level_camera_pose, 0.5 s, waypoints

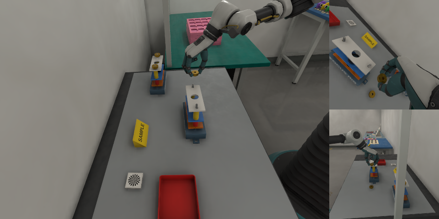R 99 370 627, 0 100 0, -98 0 -22, 22, tips 14 29 124, 24 66 125, 6 65 125, -10 42 57, -22 42 51. Base. Camera 538, -5 67 74, 100 7 0
R525593407500600500402500478022t500500500i500500500m500500500r500500500l500500500 B500500500

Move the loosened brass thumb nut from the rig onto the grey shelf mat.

R532610433500600500400500495007t501512497i499493498m500494498
